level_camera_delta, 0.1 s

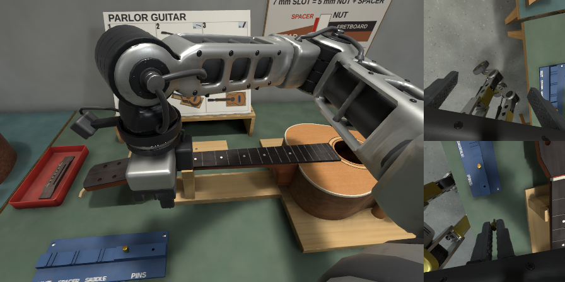R -70 282 190, -1 100 0, -9 0 100, 8. L -399 248 -50, 1 100 0, 34 -1 94, 110. Base. Head -30 41. Camera 1281, 0 66 75, 100 0 0

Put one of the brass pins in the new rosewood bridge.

R552484533499500500492 L500500500 B500500500
